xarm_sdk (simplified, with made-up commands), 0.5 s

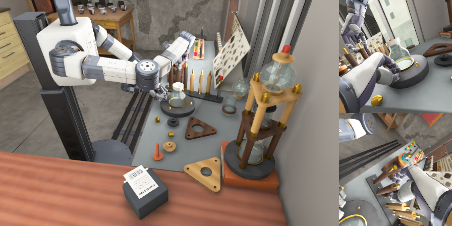R 576 69 174, 0 0 -100, -4 100 0, 33, tips 15 22 125, 24 70 126, 6 70 126, -10 40 66, -22 39 60. L 479 -66 44, 59 -22 -78, -81 -13 -58, 0, tips 16 -42 123, 24 -56 126, 6 -56 125, -10 -40 66, -22 -39 59. Base. Camera 425 -1056 710, 7 79 -61, 100 -9 0
right.set_servo_cartesian([576.0, 68.5, 174.2, 179.8, 0.0, -177.7])
right.set_gripper_position(294)
right.move_thumb(15.0, 21.9, 124.6)
right.move_index(23.6, 69.9, 125.6)
right.move_middle(6.4, 70.3, 125.5)
right.move_ring(-9.9, 39.9, 66.5)
right.move_little(-21.6, 39.4, 60.0)
left.set_servo_cartesian([478.7, -66.4, 44.5, -143.4, -14.9, -91.5])
left.set_gripper_position(0)
left.move_thumb(15.7, -41.8, 123.2)
left.move_index(23.5, -56.4, 125.7)
left.move_middle(6.4, -56.5, 125.4)
left.move_ring(-9.7, -40.3, 65.6)
left.move_little(-21.5, -39.2, 59.5)
base.move(0.0, 0.0, 0.0)

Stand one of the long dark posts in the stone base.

right.set_servo_cartesian([577.2, 67.7, 169.6, 179.8, 0.0, -177.8])
right.set_gripper_position(50)
right.move_thumb(15.1, 31.0, 124.6)
right.move_index(23.6, 58.8, 125.7)
right.move_middle(6.4, 59.3, 125.6)
right.move_ring(-9.9, 40.0, 65.8)
right.move_little(-21.5, 39.5, 60.1)
left.set_servo_cartesian([479.6, -66.1, 38.5, -143.8, -14.7, -91.3])
left.set_gripper_position(176)
left.move_thumb(12.6, -21.1, 127.0)
left.move_index(23.6, -56.3, 125.1)
left.move_middle(6.4, -56.1, 125.4)
left.move_ring(-9.7, -40.4, 64.8)
left.move_little(-21.4, -39.3, 59.5)
base.move(0.0, -0.1, 0.0)
